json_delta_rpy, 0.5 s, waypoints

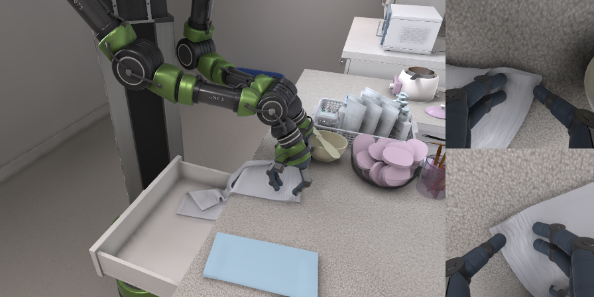R 434 282 797, -3 0 -100, -81 -59 3, 32, tips 0 -26 145, 12 24 146, -12 24 146. L 314 378 783, -1 -3 -100, 26 97 -3, 32, tips 0 25 145, 12 -24 146, -12 -23 146. Camera 990 -140 1375, -77 32 -55, 38 92 0

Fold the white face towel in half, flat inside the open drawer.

{"right": {"position": {"x": -6.1, "y": 0.3, "z": 9.8}, "rotation": {"roll": 0.6, "pitch": 1.0, "yaw": 5.6}, "thumb": {"thumb_x": 0.0, "thumb_y": -0.4, "thumb_z": -0.2}, "index": {"index_x": 0.0, "index_y": 0.2, "index_z": -0.1}, "middle": {"middle_x": 0.0, "middle_y": 0.0, "middle_z": -0.1}}, "left": {"position": {"x": -6.2, "y": -10.0, "z": -2.5}, "rotation": {"roll": 0.2, "pitch": -0.1, "yaw": 9.5}, "thumb": {"thumb_x": 0.0, "thumb_y": -0.3, "thumb_z": -0.1}, "index": {"index_x": 0.0, "index_y": -0.5, "index_z": 0.0}, "middle": {"middle_x": 0.0, "middle_y": 0.3, "middle_z": -0.1}}}
